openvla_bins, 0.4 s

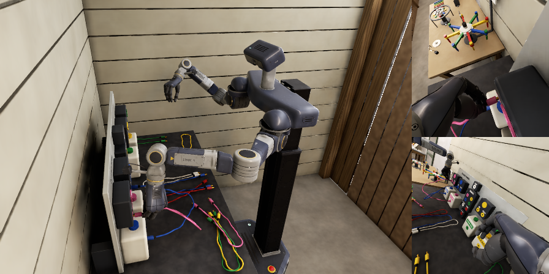R -196 -221 1708, -6 98 17, -58 10 -81, 24, tips 15 27 124, 24 66 125, 6 67 126, -10 40 66, -21 39 59. L -221 276 1060, -39 61 69, -33 -79 52, 0, tips 14 -39 125, 23 -55 126, 6 -54 126, -10 -43 56, -22 -42 51. Base. Camera 1014, 2 -86 -51

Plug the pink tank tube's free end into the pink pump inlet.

128 128 128 128 128 128 64 128 128 128 128 128 128 128 128 128 128 128 128 128 128 128 127 127 128 128 128 128 0 128 127 127 128 129 127 128 129 127 128 128 128 128 128 128 128 128 128
